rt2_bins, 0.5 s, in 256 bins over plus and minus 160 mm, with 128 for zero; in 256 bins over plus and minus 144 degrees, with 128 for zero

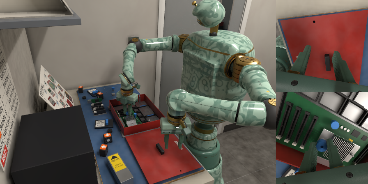R 491 -76 66, 0 0 -100, -65 76 0, 21. L 423 307 129, 0 0 -100, 94 -33 0, 44. Base. Camera 788 855 703, -32 -83 -46, -93 36 1

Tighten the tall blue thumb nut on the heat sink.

0 127 128 128 128 128 75 255 128 128 128 128 128 128 154 128 128 128
